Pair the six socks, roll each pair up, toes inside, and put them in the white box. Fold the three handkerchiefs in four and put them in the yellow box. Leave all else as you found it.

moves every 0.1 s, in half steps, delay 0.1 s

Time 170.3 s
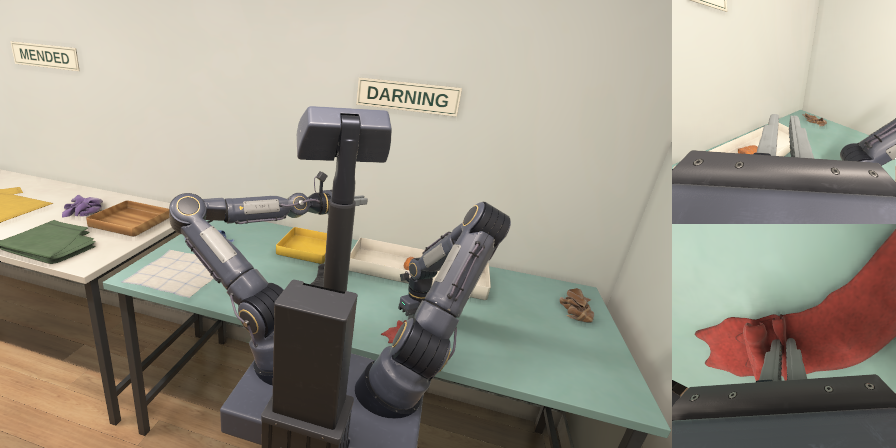C523 R579717534500600500588500548006e599599486 L532619570592500539539500408013e406619516

hold
R503504499
R503504499
hold
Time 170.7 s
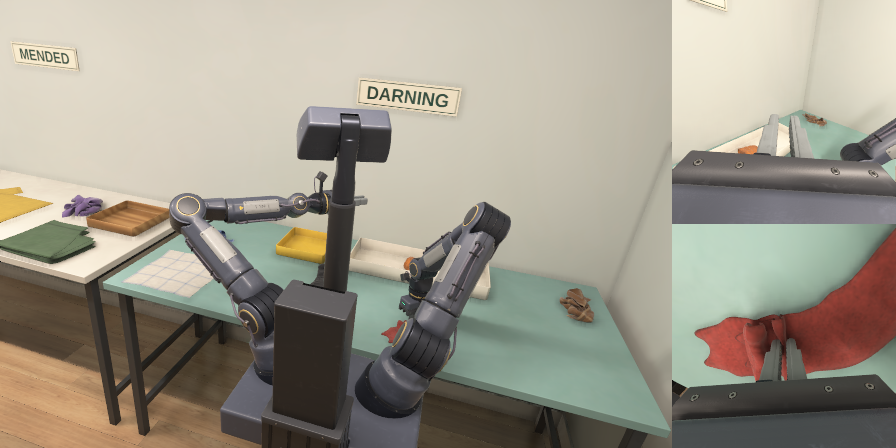C523 R579717534500600500588500548006e599599486 L532619570592500539539500408013e406619516

R504504498
R506504499
hold
hold
R503504499
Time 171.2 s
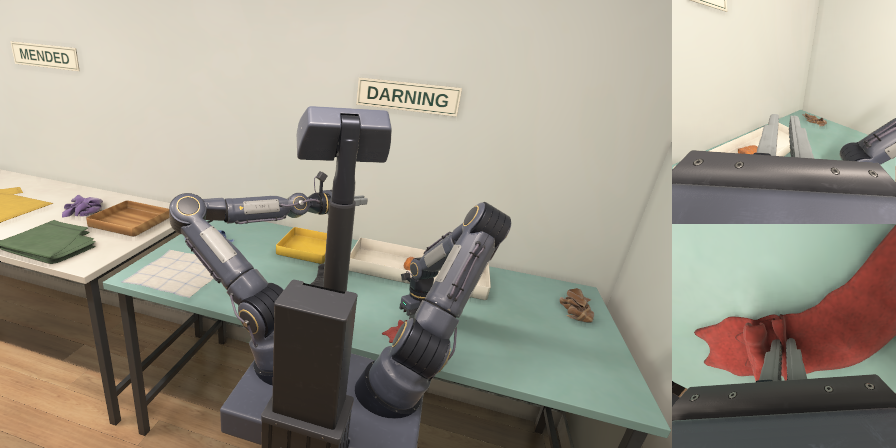C523 R580717534500600500588500548006e599600486 L532619570592500539539500408013e406619516

hold
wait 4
R502502497500500500505
hold
R501504498
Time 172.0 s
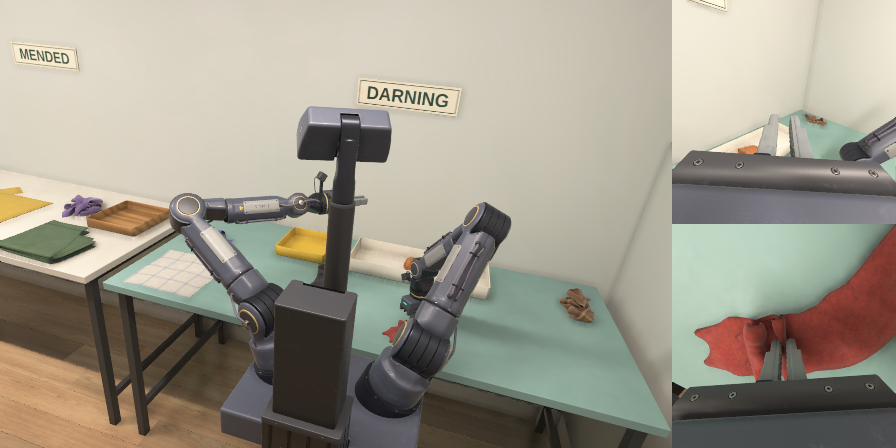C523 R580717534500600500588500548006e599600486 L532619570592500539539500408013e406619516

hold
R501502498
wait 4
R501474498
R501450498501498498500
